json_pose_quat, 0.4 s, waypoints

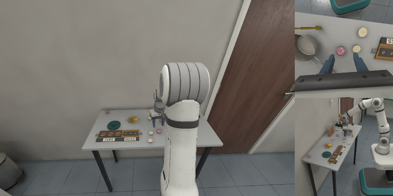R 474 -172 84, -1 1 -100, 17 99 1, 50. Camera 6 114 625, 78 -34 -52, -40 -92 0
{"arm": {"position": [0.474, -0.172, 0.084], "rotation": [0.005, -0.086, -0.996, -0.003], "gripper": 0.050}}

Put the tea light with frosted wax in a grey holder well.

{"arm": {"position": [0.474, -0.172, 0.079], "rotation": [0.002, -0.090, -0.996, -0.001]}}
